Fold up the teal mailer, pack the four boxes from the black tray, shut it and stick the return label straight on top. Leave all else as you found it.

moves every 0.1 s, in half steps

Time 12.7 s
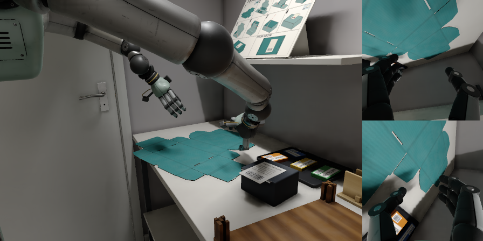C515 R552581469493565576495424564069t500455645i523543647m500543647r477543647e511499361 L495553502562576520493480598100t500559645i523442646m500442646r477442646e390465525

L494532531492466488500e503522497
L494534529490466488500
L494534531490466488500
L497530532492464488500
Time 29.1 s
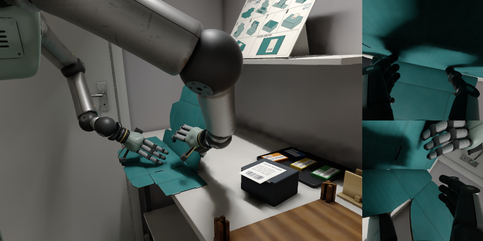C515 R501583462460539583438422506069t500456644i523543647m500543647r477543647e511505343 L471596476577560522462515591100t500560645i523441647m500442646r477442646e383507513

R527508500487522527500 Li500511502
R528512496489522526500
R531514485490514522500t500500501
R529516473493498510500 Lt500494500
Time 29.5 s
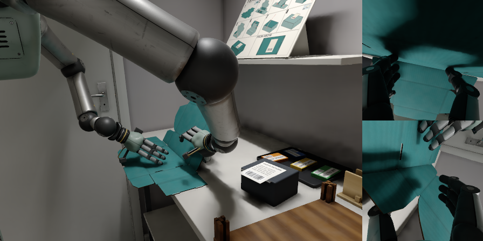C515 R507586460462540584454414520069t500456645i523543647m500543647r477543647e510508342 L471596476577560522462515591100t500560645i523441647m500442646r477442646e383507513

R531516462498484501500
R526518455500472494500
R522514460502472493500
R513506482501486496500
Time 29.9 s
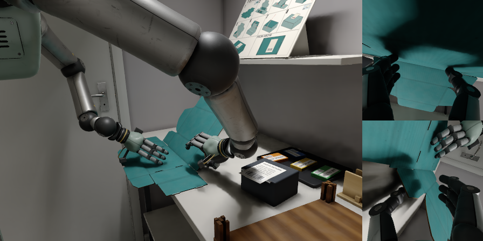C515 R512589451450541577448415511069t500456645i523543647m500543647r477543647e511505346 L471596476577560522462515591100t500559645i523442647m500442646r477442646e383507513

R503502495
hold
hold
Lt500495501i500511501
hold
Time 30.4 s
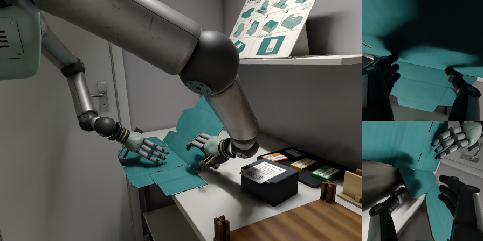C515 R512589451450541576448416511069t500456645i523543647m500543647r477543647e511505347 L471596476577560522462515591100t500559645i523442646m500442646r477442646e383507513

R502502501
Li500512502
hold
hold
R502496499
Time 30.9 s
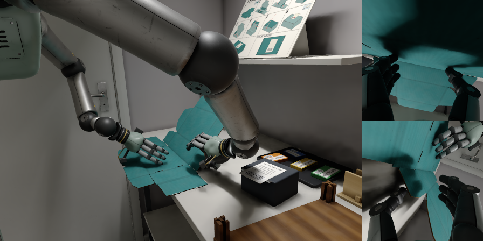C515 R512589451450541576448416511069t500456645i523543647m500543647r477543647e511505347 L471596476577560522462515591100t500560645i523442646m500442646r477442646e383507513

R498492499498500501500
R477478492489510505500
R452468487482522509500 Li500512503
R441466492478526511500e516476433
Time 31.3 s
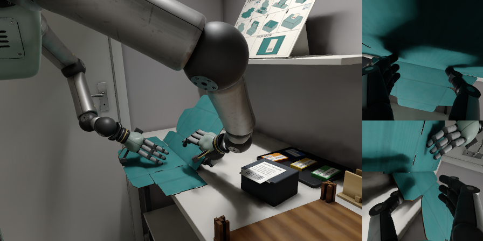C515 R509586451453544576451415519069t500456645i523543647m500543647r477543647e513502338 L471596476577560522462515591100t500560645i523442646m500442646r477442646e383507513

R440472507476526511500 Lt500495501
R441478528477526513500t500500499
R444486543479526512500 Li500511502
R454494555488516508500
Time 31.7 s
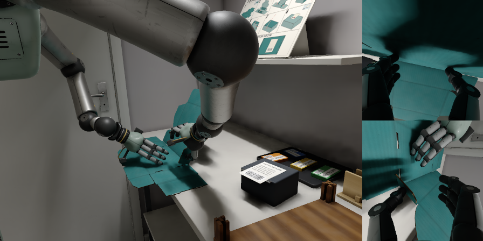C515 R495580455466555576466417545070t500455645i523543647m500543647r477543647e514501335 L471596476577560522462515591100t500559645i523442647m500442646r477442646e383507513

R466502562 Lt500496501
R483514563t500501500 Li500511502
R496522564
R512530557 Li500510502
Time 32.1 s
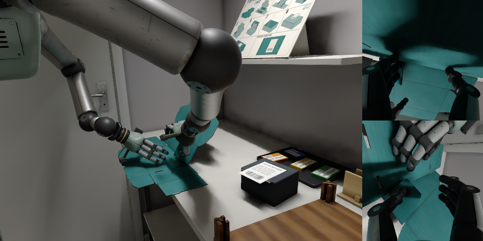C515 R491583469467556576468418547070t500455644i523543647m500543647r477543647e511505348 L471596476577560522462515591099t500559645i523442647m500442646r477442646e383507513

R520534546
R514522527 Lt500497501
R504502501t500500501
R494476466e518482463
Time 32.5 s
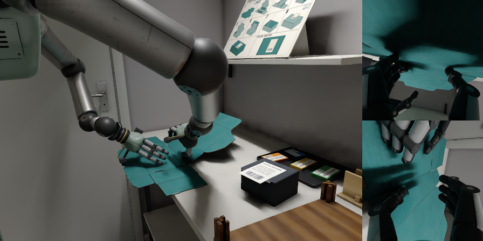C515 R493587475467556576468418547068t500457645i523543647m500543647r477543647e508507355 L471596476577560522462515591099t500559645i523442647m500442646r477442646e383507513

R492456436t500499501
R509458418t500499500
R529474412 Lt500498500
R550488423
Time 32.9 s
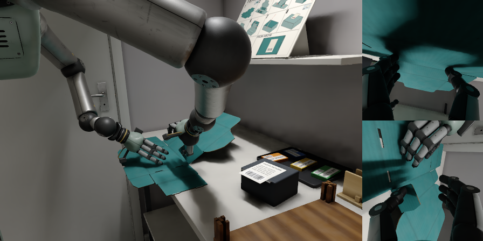C515 R495579458467556576468418547069t500456645i523543647m500543647r477543647e514501337 L471596476577560522462515591099t500559645i523442647m500442646r477442646e383507512

R552498437501502502500 L499522502504502507500t500498500i500510501
R514504442501514504500 L503512516501502518500i500509501
R465508444504526505500e483514422 L507500529498502530500
R446508443504532507500 L509490539496502535500
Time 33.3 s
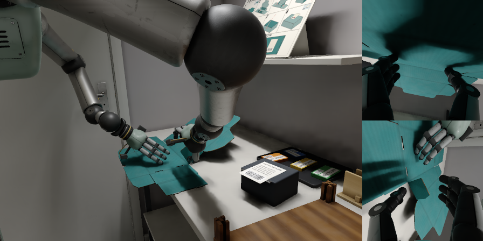C515 R498580445474555580475417549069t500456645i523543647m500543647r477543647e512501322 L473596478570569519462513591098t500558645i523442647m500442646r477442646e382501516

R445504447504532507500 L507482538495502533500t500501500e512442526
R443506446504530505500 L505484532495502533500t500502499i500502500e530450518
R443506446504532505500 L503492524494500537500i500494499
R440508451506532505500 L504500522493500540500t500502500i500492499
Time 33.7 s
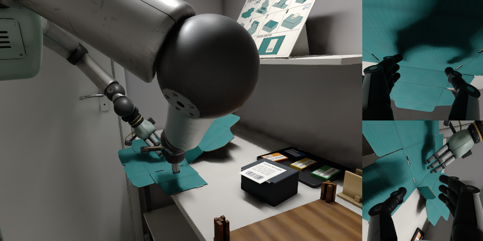C515 R488581435489552585489415551069t500456645i523543647m500543647r477543647e505506307 L474593485555582515461509592099t500558645i523450648m500442646r477442646e387492520

R431512458506534505500 L507500525491500540500i500493499
R423514471505536503500 L507502525489500541500
R414516485504534501500e437572504 L505502524491500540500
R412518497504534501500e423584522 L505502524491500540500
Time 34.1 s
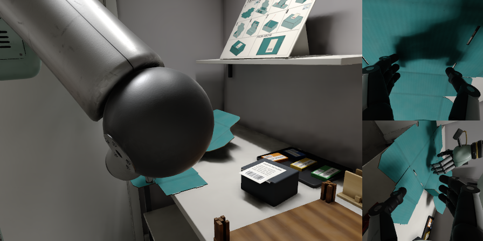C515 R473583428510550586505413549069t500456645i523543647m500543647r477543647e492518302 L476594489530595509460504592101t500560645i523443647m500442646r477442646e400489518

R409520502504536499500e403596532 L507502523491500540500
R404524505501534498500 L504508513494500535500
R406526513501530498500 L501516504495498526500
R415532535499514498500 L498524501496498516500
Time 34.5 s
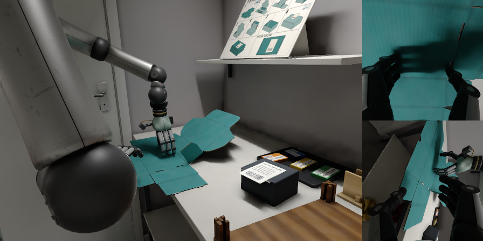C515 R451588429533548581518413545069t500456645i523543647m500543647r477543647e469537310 L477597493502600503460498592101t500560645i523442646m500442646r477442646e415489512

R439536562496494499500e461532566 L498528499500500506500
R464540577494478502500e511510566 L496524501
R479540579493470504500e536500558 L496524499
R493528554493476504500 Li500500501
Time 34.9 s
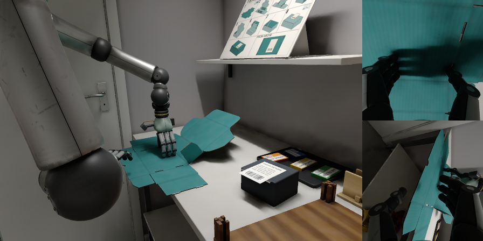C515 R441597444523552583513414550069t500456645i523543647m500543647r477543647e467541324 L477598493501600500461501592101t500560645i523442646m500441646r477441646e416490511

R498510523 Lm500501501r500501501
hold
hold
R527500513
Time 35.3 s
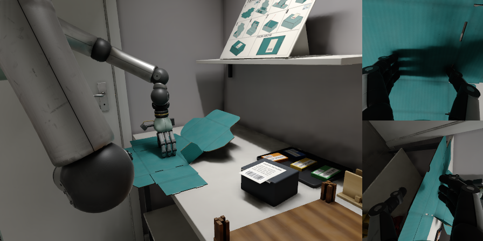C515 R441598446518553583512415552069t500456645i523543647m500543647r477543647e469541326 L477598493501600499461502592101t500560645i523442646m500441646r477441646e415490512

R547500526500498500500 Lt500499500i500501502m500502502r500501502
R537482520500496500500
R517462510498494501500
R510446505498490501500e543476496
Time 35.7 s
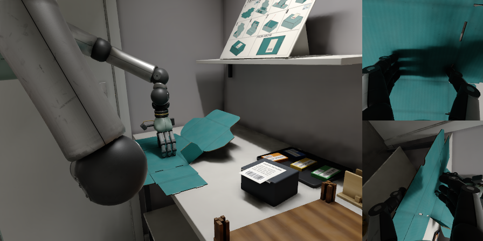C515 R447595450516554583510416553070t500455645i523543647m500543647r477543647e474539326 L477598493501600498461502592101t500560645i523442647m500442647r477442647e415490512

R517438510498484501500 Lt500499500i500499500m500500501
R530438516496482501500 Lt500495501i500501500m500501500r500501500
R539442520496482501500 Lt500492501i500503500m500503500r500503500
R547454524496482499500t500504500
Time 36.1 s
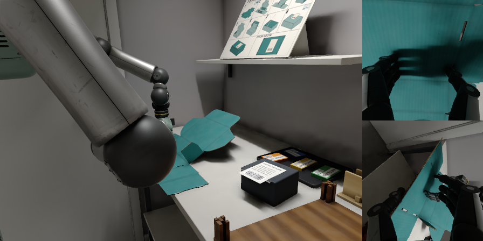C515 R452583453506556583504417556072t500453645i523543647m500543647r477543647e486531326 L477598493501600499461502592100t500559645i523442647m500441647r477442647e415490512

R553466526496482499500 Lt500494501
R558480529498482501500t500505500 Lt500496501i500502501m500502501r500502501
R556494527500484500500t500506500e544464521 Lt500497501i500501501m500501501r500501501
R555504525500486500500 Lt500498500
